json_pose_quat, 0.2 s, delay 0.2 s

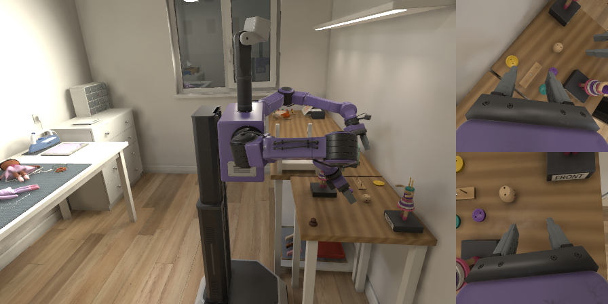R 487 -27 849, 56 6 -83, 12 -99 1, 59. L 605 231 965, 28 -50 -82, -87 -49 0, 59. Base. Camera 134 -1096 1482, -14 92 -37, 99 13 -5
{"right": {"position": [0.487, -0.027, 0.849], "rotation": [0.015, -0.954, -0.060, -0.292], "gripper": 0.059}, "left": {"position": [0.605, 0.231, 0.965], "rotation": [0.151, 0.824, -0.481, 0.259], "gripper": 0.059}, "base": [0.000, 0.000, 0.000]}

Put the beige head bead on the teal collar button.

{"right": {"position": [0.541, 0.009, 0.848], "rotation": [0.071, -0.928, -0.229, -0.287]}}
